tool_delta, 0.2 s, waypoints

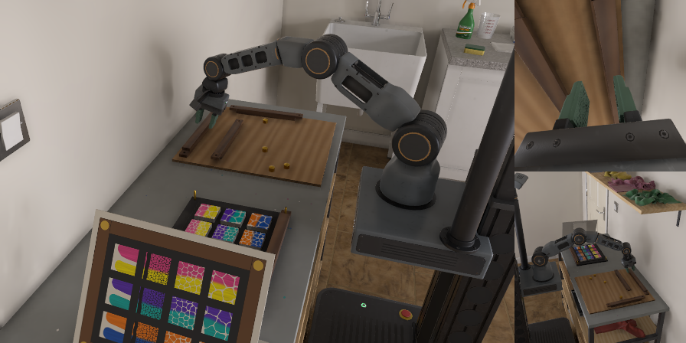R -139 649 1305, -23 97 5, -94 -24 24, 35. Base. Camera 737, 2 54 84, 100 -4 0

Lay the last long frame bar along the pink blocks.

R465523515498500500500 B500500500
